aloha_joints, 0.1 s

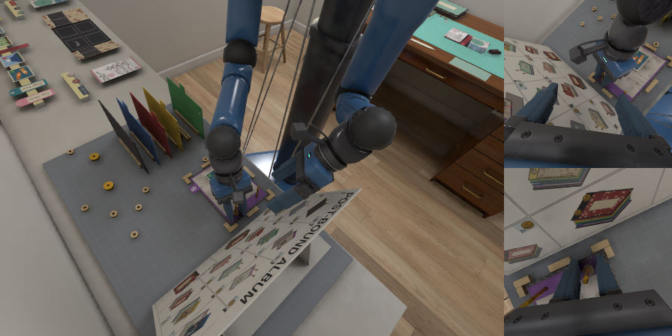R joints -42 19 76 12 -76 146, 452 184 33, 10 36 -93, 97 -25 0, 28. L joints 29 -15 140 34 -99 104, 399 253 197, 56 -32 -77, -76 -56 -32, 94. Torso joints 717. Base. Camera 651 390 670, -43 -37 -82, -74 67 8
[0.508, -0.270, 2.435, 0.588, -1.726, 1.819, 1.00, -0.740, 0.336, 1.319, 0.209, -1.334, 2.548, 0.30, 0.717, 0.000, 0.000, 0.000]

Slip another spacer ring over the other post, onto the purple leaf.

[0.508, -0.270, 2.435, 0.588, -1.727, 1.819, 1.00, -0.740, 0.336, 1.331, 0.208, -1.345, 2.551, 0.30, 0.717, 0.000, 0.000, 0.000]
